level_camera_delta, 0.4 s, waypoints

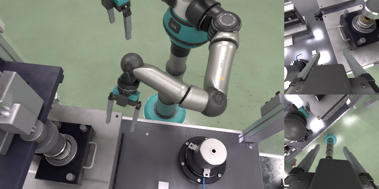R -70 514 506, 0 100 0, -61 0 79, 80. L -75 719 249, -20 81 -55, -94 0 35, 80. Camera 1150, 0 89 45, 100 0 0

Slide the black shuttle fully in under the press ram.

done
